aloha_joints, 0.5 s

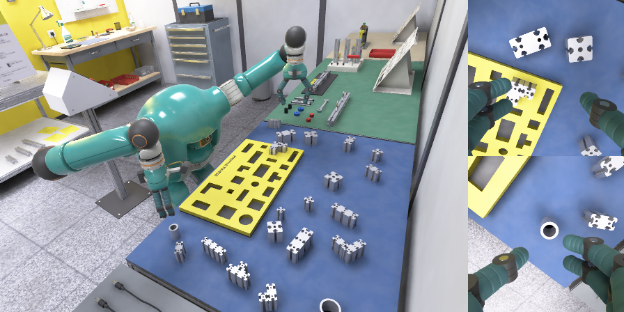R joints 130 103 -71 114 -67 103 -106, 439 -349 122, 0 0 -100, 87 -50 0, 33, tips 0 -26 146, 12 24 147, -12 24 147. L joints 156 93 -83 110 -57 111 88, 421 286 210, -1 0 -100, 84 54 -1, 67, tips 0 43 145, 12 -41 147, -12 -41 147. Torso joints 258. Base. Camera 1031 -585 655, -64 55 -55, 70 71 -11
[2.726, 1.629, -1.453, 1.915, -0.998, 1.938, 1.531, 0.53, 0.000, 0.043, 0.145, 0.012, -0.041, 0.147, -0.012, -0.041, 0.147, 2.274, 1.805, -1.238, 1.991, -1.178, 1.803, -1.857, 0.26, 0.000, -0.026, 0.146, 0.012, 0.024, 0.147, -0.012, 0.024, 0.147, 0.258, 0.000, 0.000, 0.000]

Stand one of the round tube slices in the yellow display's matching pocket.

[2.726, 1.629, -1.453, 1.915, -0.998, 1.938, 1.531, 0.53, 0.000, 0.043, 0.145, 0.012, -0.042, 0.147, -0.012, -0.042, 0.147, 2.177, 1.844, -1.260, 2.053, -1.227, 1.691, -2.131, 0.26, 0.000, -0.025, 0.146, 0.012, 0.024, 0.147, -0.012, 0.024, 0.147, 0.258, 0.000, 0.000, 0.000]
